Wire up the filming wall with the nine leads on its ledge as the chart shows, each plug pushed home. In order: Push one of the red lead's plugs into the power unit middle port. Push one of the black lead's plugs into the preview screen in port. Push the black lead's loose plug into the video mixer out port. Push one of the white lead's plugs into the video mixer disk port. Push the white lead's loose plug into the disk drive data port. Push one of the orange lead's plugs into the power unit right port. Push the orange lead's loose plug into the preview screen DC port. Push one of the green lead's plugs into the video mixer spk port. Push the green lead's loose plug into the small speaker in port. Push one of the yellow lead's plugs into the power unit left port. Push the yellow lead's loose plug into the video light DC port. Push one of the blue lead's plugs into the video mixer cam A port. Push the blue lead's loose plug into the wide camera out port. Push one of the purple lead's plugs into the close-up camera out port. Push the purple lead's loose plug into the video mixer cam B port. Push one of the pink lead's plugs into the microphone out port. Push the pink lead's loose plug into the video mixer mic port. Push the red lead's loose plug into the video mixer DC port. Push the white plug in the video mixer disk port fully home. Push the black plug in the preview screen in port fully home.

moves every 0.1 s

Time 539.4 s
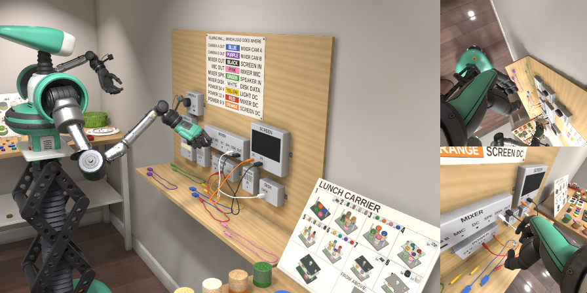C516 R479622671529588537584495445025t516519607i516575607m506544574r490540566l479539559e385625623 L370581813579520442505404473020t515471624i521436625m504435625r488435622l472433609e256578819

R493505515500499500500
R485510530500497500500
R480514540501496500500
R479516544501496500500
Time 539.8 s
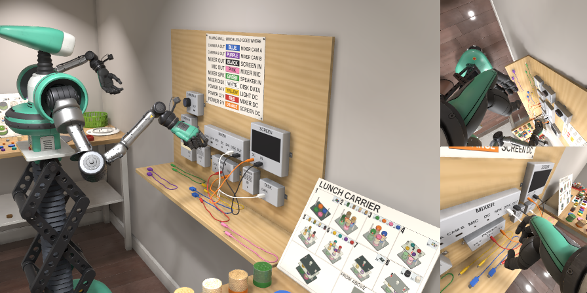C516 R474625679528588537585495447025t516519607i516575607m506544574r490540566l479539559e384628626 L370581814579520442505404473020t515471624i521436625m504435625r488435622l472433609e256578818

R478518547501496500500e498509513
R477518547501496500500
R477518547501495500500
R477517547501495500500
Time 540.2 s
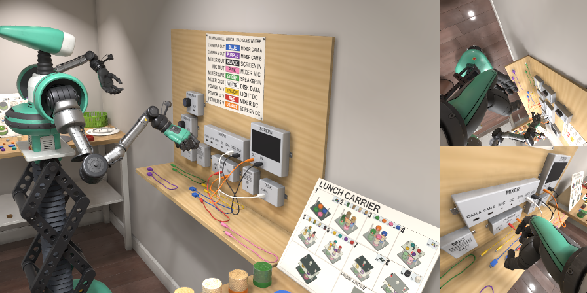C516 R463633701526588540588496453025t516519607i516575607m506544574r490540566l479539559e383632632 L370581814579520442505404473020t515471624i521436625m504435625r488435622l472433609e256578818

R477517548501495501500
R477517548501496501500e500509522
R477518547501496500500e499508522
R477518547501495500500e497509524
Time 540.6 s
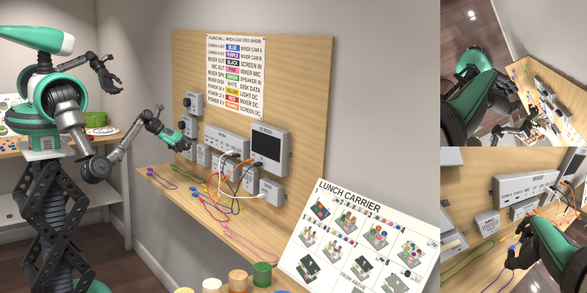C516 R454640718523588542591497458025t516519607i516575607m506544574r490540566l479539559e382636642 L370581814579520442505404473020t515471624i521436625m504435625r488435622l472433609e256578818

R477518547501495500500e496509526
R477517547501496500500e496507527
R478517547501496500500e496506528
R477518547501495501500e495505528
